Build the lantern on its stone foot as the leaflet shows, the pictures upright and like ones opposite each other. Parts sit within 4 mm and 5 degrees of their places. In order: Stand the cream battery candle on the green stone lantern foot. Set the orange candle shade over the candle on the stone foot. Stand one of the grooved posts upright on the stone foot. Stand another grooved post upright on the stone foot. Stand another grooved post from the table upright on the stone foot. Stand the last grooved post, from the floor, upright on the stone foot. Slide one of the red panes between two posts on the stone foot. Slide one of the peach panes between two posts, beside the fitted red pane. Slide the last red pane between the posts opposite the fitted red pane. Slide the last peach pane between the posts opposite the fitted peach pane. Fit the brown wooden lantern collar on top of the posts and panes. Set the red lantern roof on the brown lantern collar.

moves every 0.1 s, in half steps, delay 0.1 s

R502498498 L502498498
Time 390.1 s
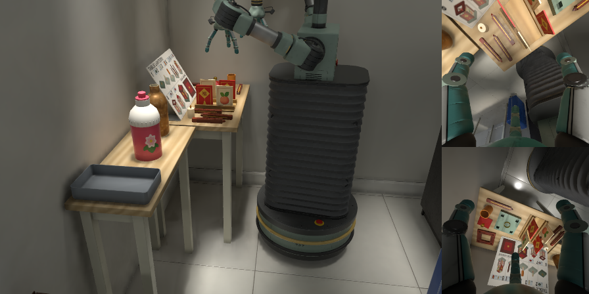C527 R551594779500600500471500404142t500418647i571541647m429541647e617520801 L506596705500600500529500596142t500582647i571459647m429459647e512550636

R502494498 L502494498
R502484498e494486500 L502484498e500488502
R502468498e494470500 L502468498e500472502
R502450498e494454500 L502450498e500456502
R502436496e496446498 L502436498e502444502
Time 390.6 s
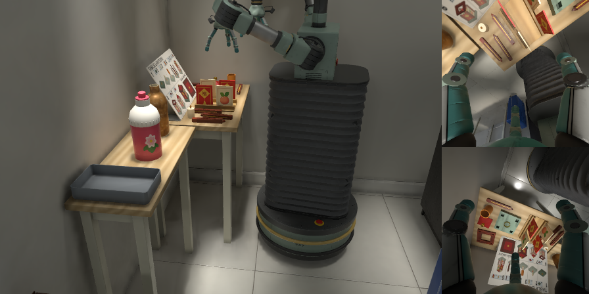C527 R551592779500600500471500404142t500418647i571541647m429541647e617519801 L506594705500600500529500596142t500582647i571459647m429459647e512548636

R502434496e496444496 L502434496e502442502
R502438496e494444498 L502438496e502444502
R502442498e492446500 L502444496e498448502
R500442498e492444500 L502444498e498446502
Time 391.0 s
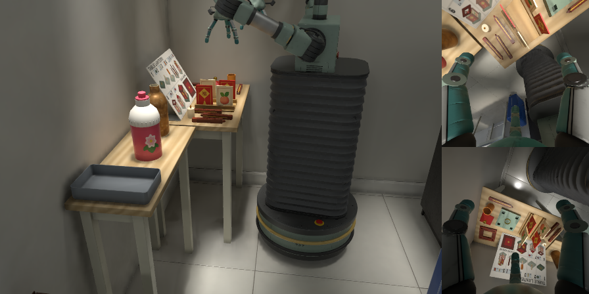C527 R551582779500600500471500404142t500418647i571541647m429541647e617510800 L506584705500600500529500596142t500582647i571459647m429459647e512538636

R500440498e494444500 L502442498e498446502
R502442498e494444500 L502444498e498446502
R502442498e494444500 L502442498e498446502
R502442498e494444500 L502442498e498446502
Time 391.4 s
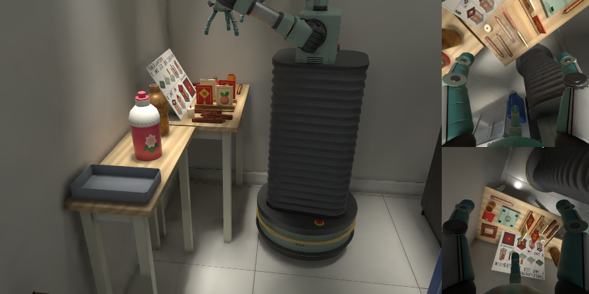C527 R551572779500600500471500404142t500418647i571541647m429541647e617498800 L506574705500600500529500596142t500582647i571459647m429459647e512527636

R502444498e492446500 L502444498e498446502
R502452498e490448503 L502452498e496452502
R502466496e490460505 L502466498e494466500
hold
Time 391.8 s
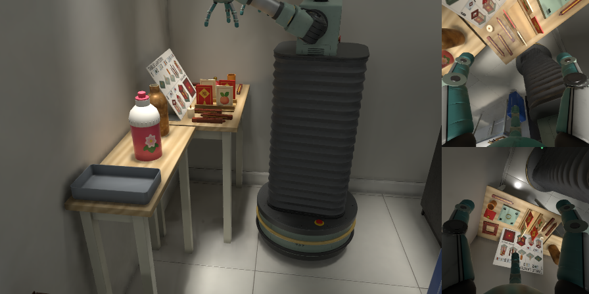C527 R551564779500600500471500404142t500418647i571541647m429541647e617491800 L506566705500600500529500596142t500582647i571459647m429459647e512520636

hold
hold
R502496498
L502496496
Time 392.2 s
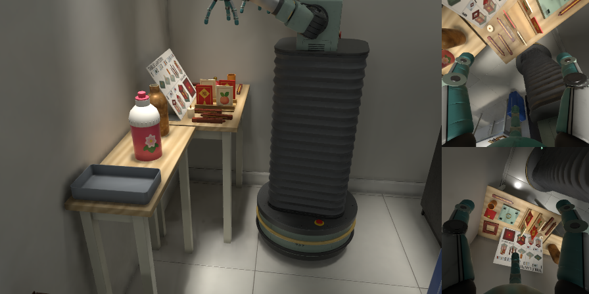C527 R551562779500600500471500404142t500418647i571541647m429541647e616488801 L506564705500600500529500596142t500582647i571459647m429459647e511518636

hold
hold
B500506504
B501519511
B502533520
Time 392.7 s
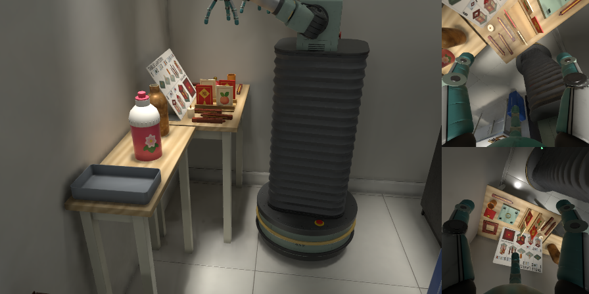C527 R550562779500600499472499404142t500418647i571541647m429541647e616488800 L506564704500600499528501596142t500582647i571459647m429459647e511518635

B502545527
B502554533
B502561536
B502562537
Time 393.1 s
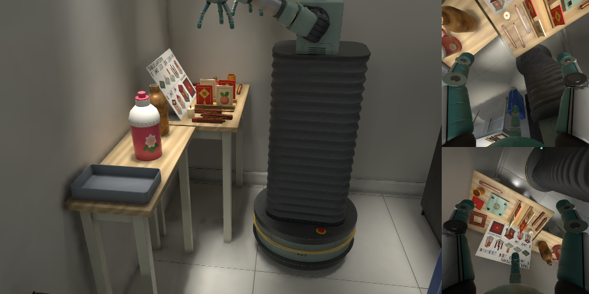C527 R536562752500600500480500402142t500418647i571541647m429541647e601488782 L498564673500600500520500598142t500582647i571459647m429459647e510518609

B502559536
B502552532
B502542526
B502530519
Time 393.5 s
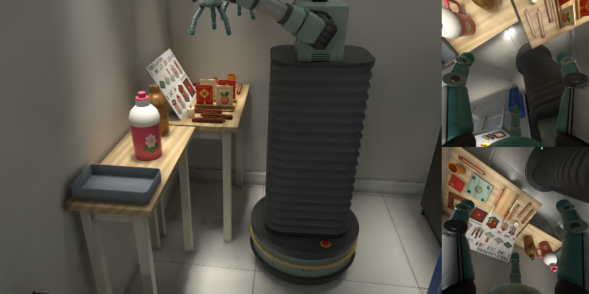C527 R522562717500600500491500400142t500418647i571541647m429541647e583488753 L493564636500600500509500600142t500582647i571459647m429459647e512518571

B501516510
hold
hold
hold
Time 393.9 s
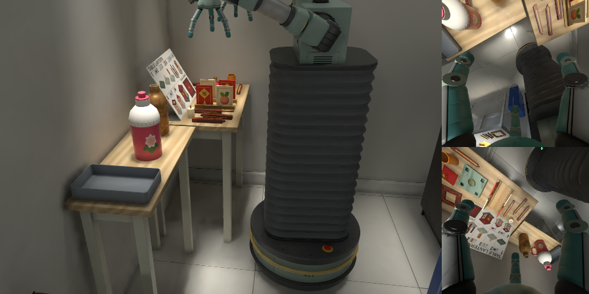C527 R520562713500600500492500400142t500418647i571541647m429541647e580489749 L493564630500600500508500600142t500582647i571459647m429459647e512518565

hold
hold
hold
hold
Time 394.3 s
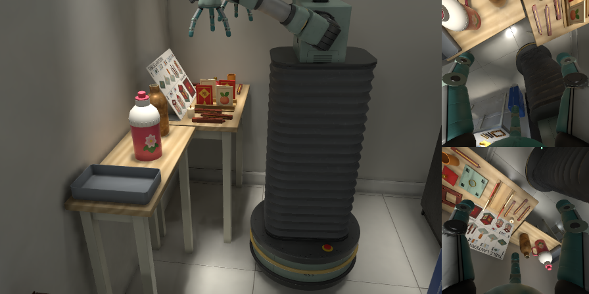C527 R520562713500600500492500400142t500418647i571541647m429541647e580488749 L493564631500600500508500600142t500582647i571459647m429459647e513518565

hold
hold
B501501501
B504507509
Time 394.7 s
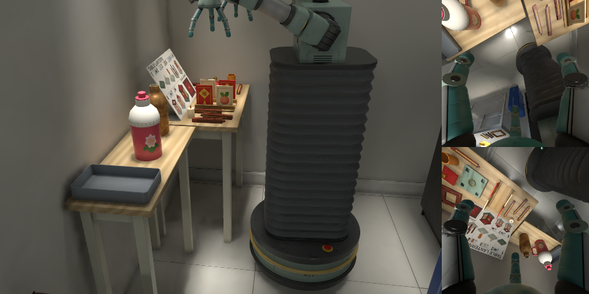C527 R520562714500600500492500400142t500418647i571541647m429541647e580488749 L493564631500600500508500600142t500582647i571459647m429459647e512518565

B511517524
B518530539
B524541552
B528549563
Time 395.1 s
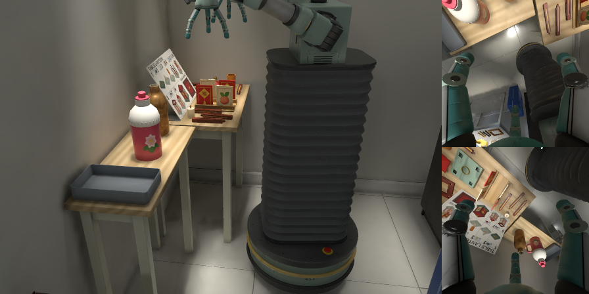C527 R509562700500600499500499400142t500418647i571541647m429541647e568488740 L489564615500600499500501600142t500582647i571459647m429459647e513518552

B531554570
B531556572
B530554571
B528550566
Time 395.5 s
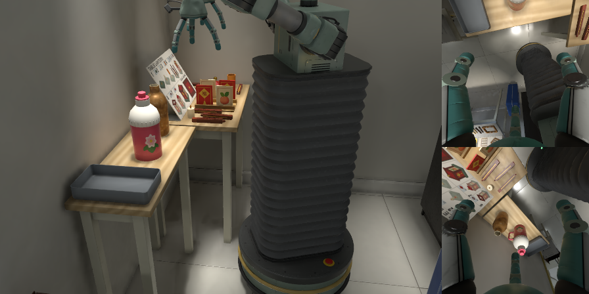C527 R484562654501600500521500402142t500418647i571541647m429541647e536488709 L481565567501600500479500598142t500582647i571459647m429459647e518518514

L510494507 B525543556
B520533544
B513522530
B506510514
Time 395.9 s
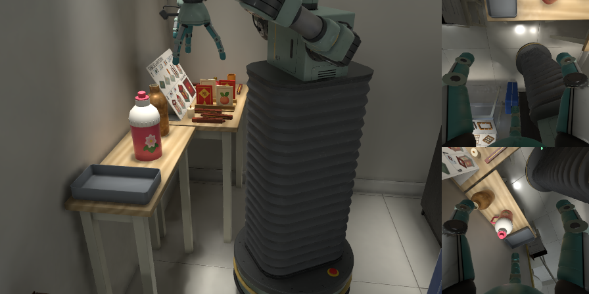C527 R474562619500600501535500406142t500418647i571541647m429541647e514488680 L484564532500600501465499594142t500582647i571459647m429459647e529517484

hold
hold
hold
hold
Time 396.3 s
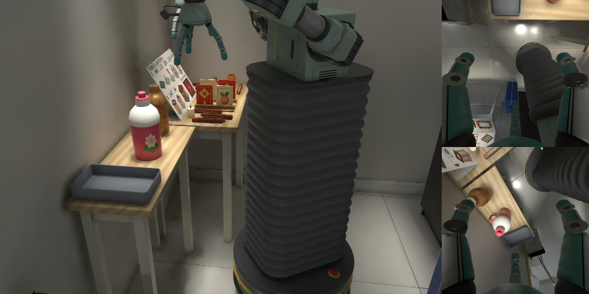C527 R473562619500600499536499407142t500418647i571541647m429541647e512489676 L484563533500600499464500593142t500582647i571459647m429459647e531517481

R499498486
hold
hold
hold
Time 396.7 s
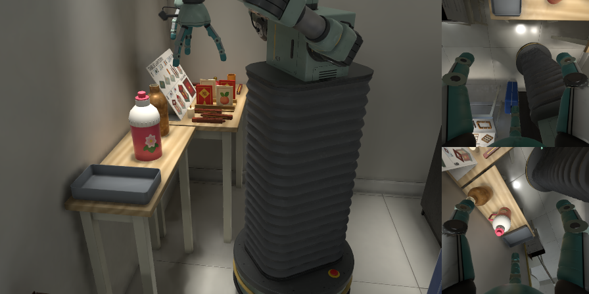C527 R472562617500600500536500407142t500418647i571541647m429541647e511488675 L484564530500600500463500593142t500582647i571459647m429459647e531518480

hold
hold
hold
hold
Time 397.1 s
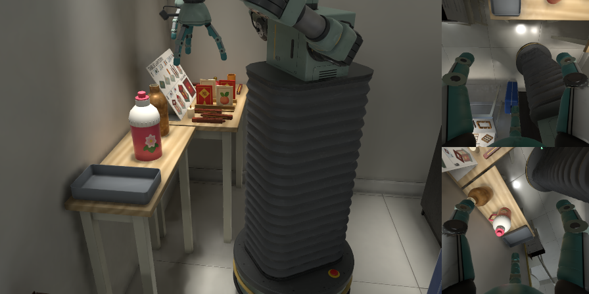C527 R473562618500600500536500407142t500418647i571541647m429541647e511488675 L484564532500600500464500593142t500582647i571459647m429459647e531518480

R502510508t500503500i497499500m503498500e485516513
R501528524500502500500t500512500i490494500m510494500e476536535
R499556550i490494500m510494500e464566564
R496578572500504500500t500510499i491495499m509495499e468580576
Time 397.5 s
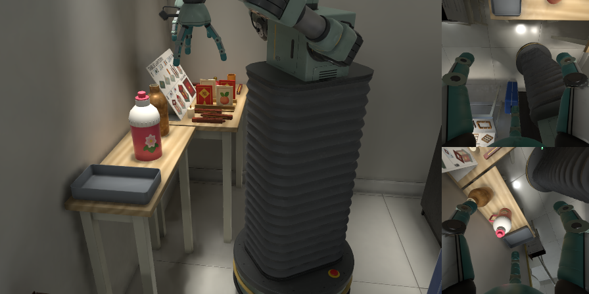C527 R472565619500600500536500407132t500426647i564537647m436537647e510490677 L484564531500600500463500593142t500582647i571459647m429459647e531518480

R493596588500504500500t500507499i491495499m509495499
R491608596500506500500t500506500i490494500m510495500
R493612598t500505500i490494500m511494500
R493614598502506502500t500506500i489494500m511494500
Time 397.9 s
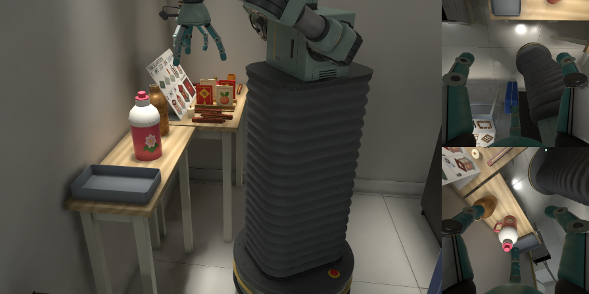C527 R471581634501600499534499406108t500435646i553531647m447531647e506504691 L484564532500600500463500593142t500582647i571459647m429459647e531518480

R493614598502506502500t500507500i490494500m510494500
R492614600t500508500i490494500m510494500
R492614600502504500500t500509500i490494500m510494500
R492614602502504500500t500509500i490494500m510494500
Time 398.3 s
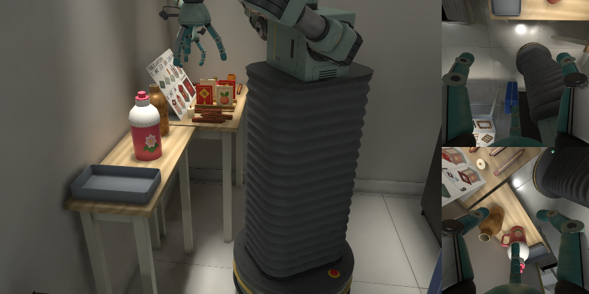C527 R469600650500600499531499405084t500444646i541524647m459524647e508518704 L484564531500600500463500593142t500582647i571459647m429459647e531518480

R492614602502506502500t500509500i496498500m504497500
R492614602502506502500t500511500i496498500m504497500
R494614602502506502500t500512500
R492614602502506500500t500503500i494496499m506497499
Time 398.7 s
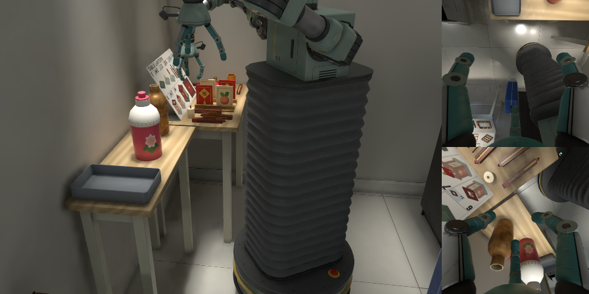C527 R467620667500600499528499404065t500456646i534520647m466519647e513533713 L484564532500600500463500593142t500582647i571459647m429459647e531518480

R492614602t500510498i483490495m517491495
R492614602502506500500t500503499i497498499m503498499
R493608598t500513498i490494497m510494497
R495600590502504502500t500499501i509505502m491505502
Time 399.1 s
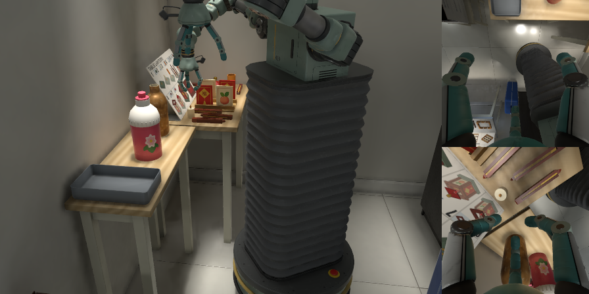C527 R465639684501600499525499403045t500465645i524514644m476514644e515541716 L484564531500600500463500593142t500582647i571459647m429459647e531518480

R498582566502504502500m492505502
R500562542
R501536518i504502501
hold
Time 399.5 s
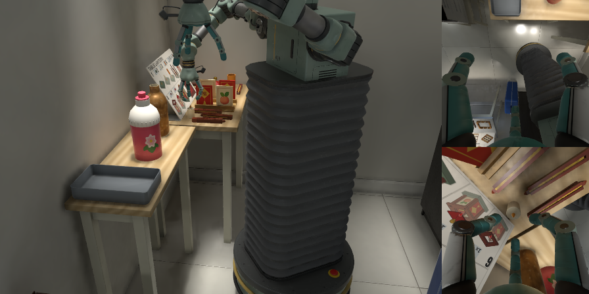C527 R464653695500600500523500403056t500464646i531518646m469518646e515549717 L484564532500600500463500593142t500582647i571459647m429459647e531518480

hold
hold
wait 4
R504496500
R506494500
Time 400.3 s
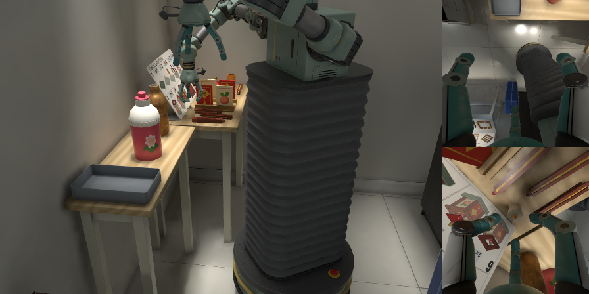C527 R464654695500600500523500403057t500464646i532518646m468519646e514551718 L484564532500600500463500593142t500582647i571459647m429459647e531518480

R506492500
hold
hold
hold
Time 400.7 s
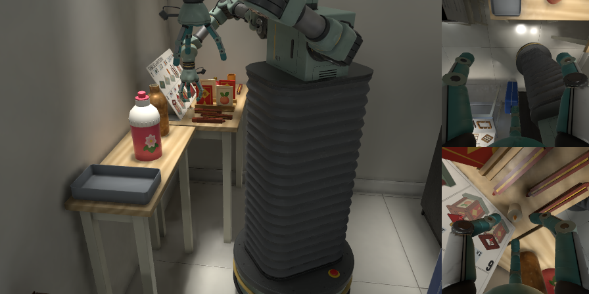C527 R464654695500600500523500403057t500464646i532518646m468519646e515550717 L484564531500600500463500593142t500582647i571459647m429459647e531518480

R502512498t500502500i498499500m502499500
R502530498t500504500i496498500m504498500
R502556500
R502570502t500502500
R504570500t500507498i491495497m509495497
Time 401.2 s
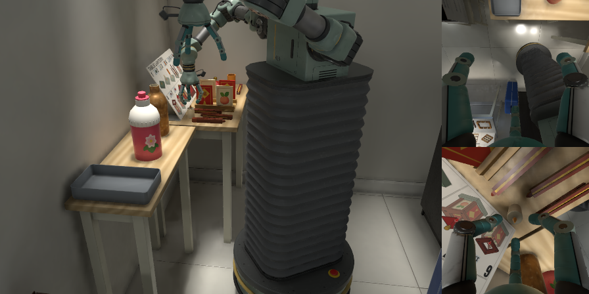C527 R464660695500600500523500403050t500467646i529516646m471517646e514558718 L484564531500600500463500593142t500582647i571459647m429459647e531518480

R504556500t500502499i497498499m503498499
R504532498t500508498i490495497m509494497
R502514498502500500500t500497502i504502502m496502502
hold
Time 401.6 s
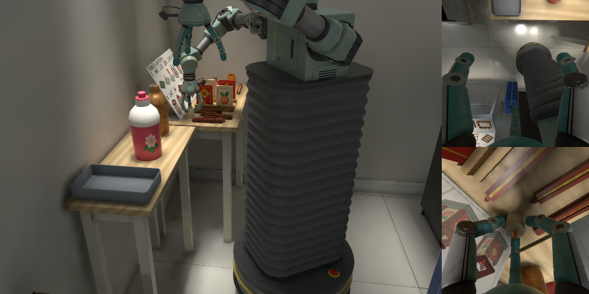C527 R464669695500600500523500403039t500471645i523513645m476514645e514565718 L484564532500600500463500593142t500582647i571459647m429459647e531518480

R502498500
R502496500500500500500t500498500
hold
hold
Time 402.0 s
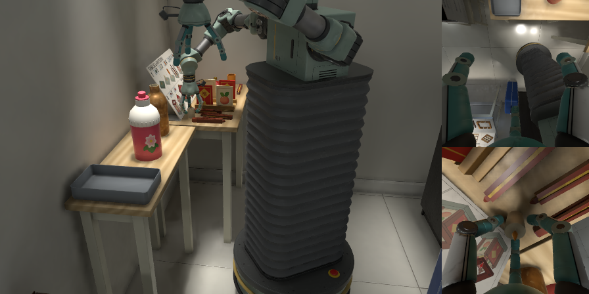C527 R464669695500600500523500403047t500468647i527515647m473516647e514566718 L484564531500600500463500593142t500582647i571459647m429459647e531518480

hold
Rt500508500i493496500m507496500
Rt500512500i490494500m510494500
Rt500504500i497499500m503499500
Rt500505498i492496497m508496497
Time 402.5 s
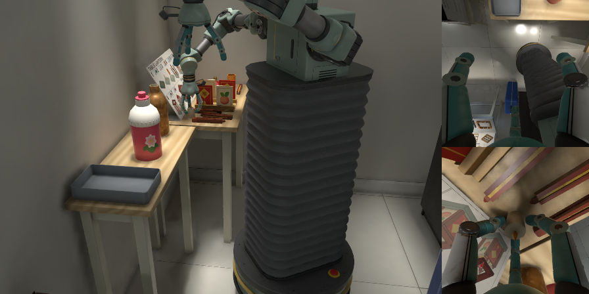C527 R464669695500600500523500403036t500474647i523513647m477513647e514566718 L484564531500600500463500593142t500582647i571459647m429459647e531518480

Rt500509495i486492493m514492493
Rt500516493i479488489m521488489
Rm519489490
Rt500514494
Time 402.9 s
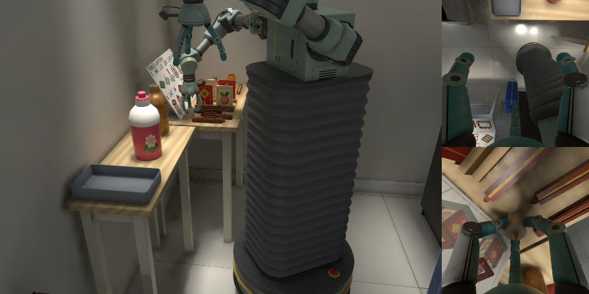C527 R464669695500600500523500403030t500477645i520512646m480511646e514566718 L484564531500600500463500593142t500582647i571459647m429459647e531518480

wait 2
R504478500i481489490
R504456500
R504420500
R504392498
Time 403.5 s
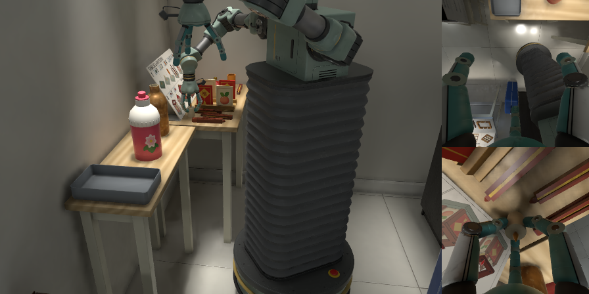C527 R464667695500600500523500403030t500477645i520511646m480511646e514563718 L484564532500600500463500593142t500582647i571459647m429459647e531518480

R504366504
R509354515m519492491
R522360541
R534378570
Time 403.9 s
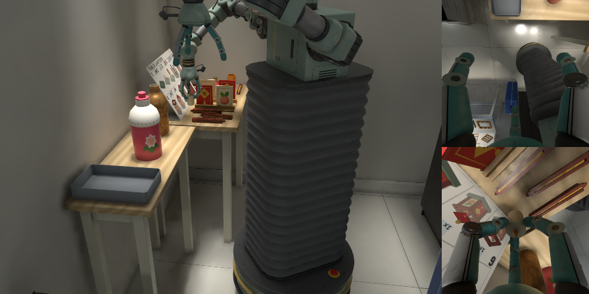C527 R464648696500600500523500403029t500477645i520512646m480510645e515544717 L484564531500600500463500593142t500582647i571459647m429459647e531518480

R546412601
R555442623500502500500
R563468636
R564480642500502500500
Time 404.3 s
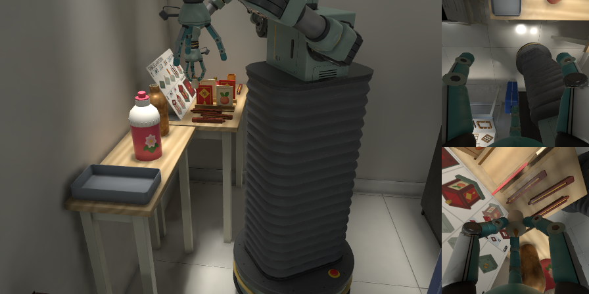C527 R470632710500600500523500403029t500477645i520512646m480510645e524526715 L484564531500600500463500593142t500582647i571459647m429459647e531518480

R564486642i481488490m519493491
R564486642
R564486640500502500500
R566486640
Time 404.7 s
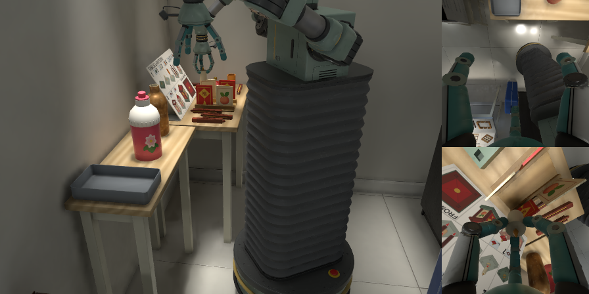C527 R482629737500600500522500402029t500477645i521511646m480510645e534526718 L484564532500600500463500593142t500582647i571459647m429459647e531518480

R564486640
R564490642
R564500640502500498500
R563514634
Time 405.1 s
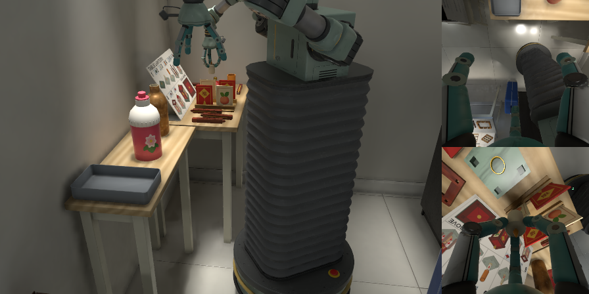C527 R491628757500600499520499402029t500477645i521511646m480511645e537530720 L484564531500600500463500593142t500582647i571459647m429459647e531518480

R554546613502502500500
R541574588
R527594558
R512596531
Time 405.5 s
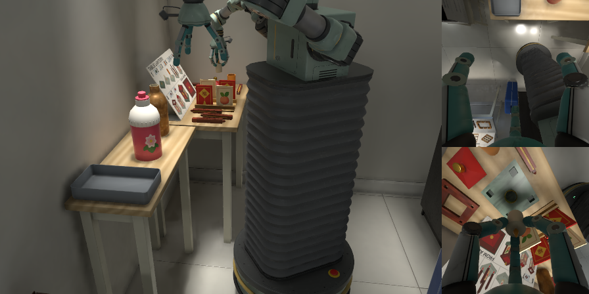C527 R500634777500600499519499402029t500477645i521511646m480511645e533545723 L484564532500600500463500593142t500582647i571459647m429459647e531518480

R505592512
R502578504i480489489m519494491
R502562502
R500536502
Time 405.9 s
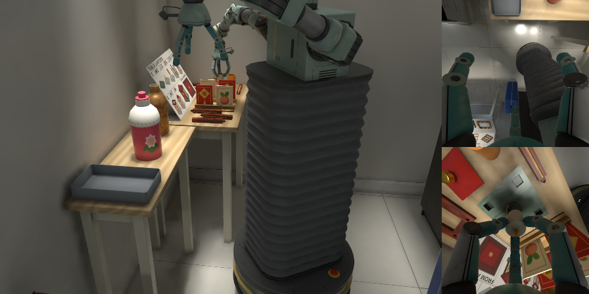C527 R501652781500600499519499402029t500477645i521511646m481511645e523564721 L484564531500600500463500593142t500582647i571459647m429459647e531518480

R502516500
hold
hold
hold
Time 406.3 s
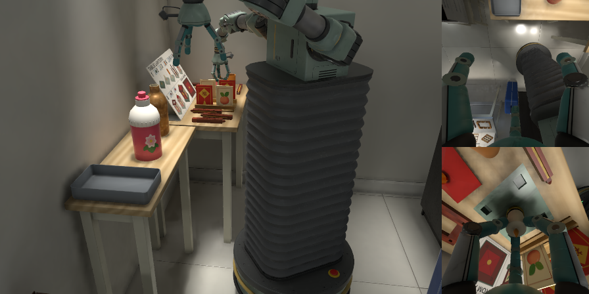C527 R501656782500600500520500402029t500478645i521511646m481511645e520568720 L484564531500600500463500593142t500582647i571459647m429459647e531518480

hold
hold
hold
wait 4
R502496494
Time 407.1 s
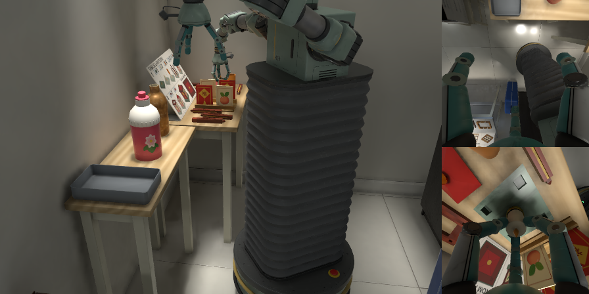C527 R501656782500600500519500402029t500478645i521511646m481511645e520568720 L484564532500600500463500593142t500582647i571459647m429459647e531518480

hold
hold
hold
hold
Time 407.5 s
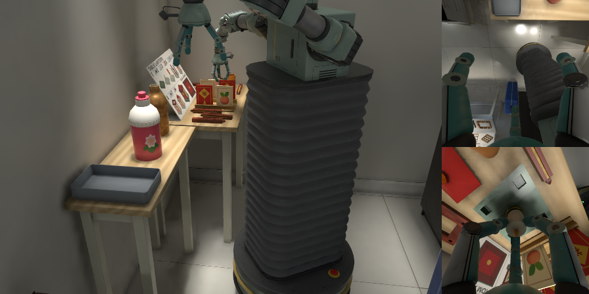C527 R501656781500600500519500402029t500478645i521511646m481511645e520567720 L484564531500600500463500593142t500582647i571459647m429459647e531518480

hold
R500496496502500496500
R498498496502500494500
R496502496502500494500
R500506496
R502508498
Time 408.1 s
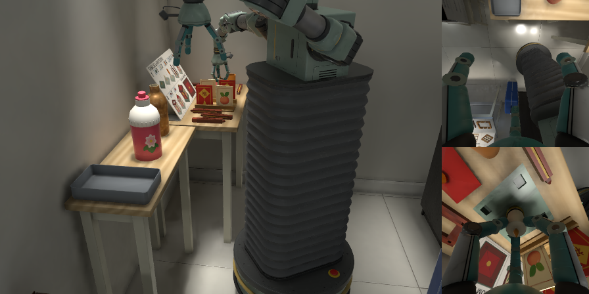C527 R500656781503600501519500402029t500478645i521511646m481511645e520568720 L484564531500600500463500593142t500582647i571459647m429459647e531518480

R502510496
R504508496i479490489
R504508496
R504508496
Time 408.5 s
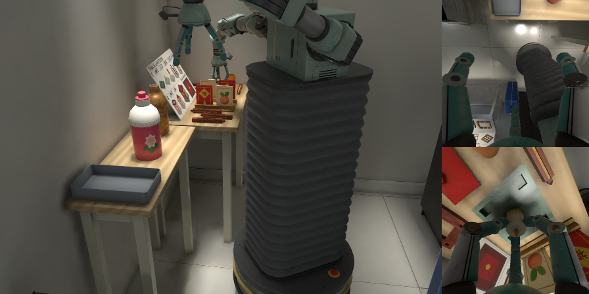C527 R500658781503600501519500402029t500478645i521512646m481511645e518571719 L484564532500600500463500593142t500582647i571459647m429459647e531518480

R502508496
hold
hold
R502496496
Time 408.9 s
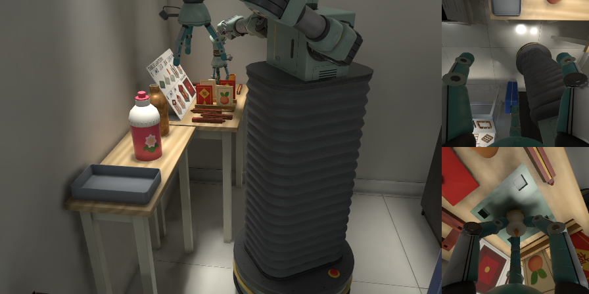C527 R501660781503600501520501402029t500478645i521512646m481511645e518574718 L484564531500600500463500593142t500582647i571459647m429459647e531518480

hold
hold
hold
hold
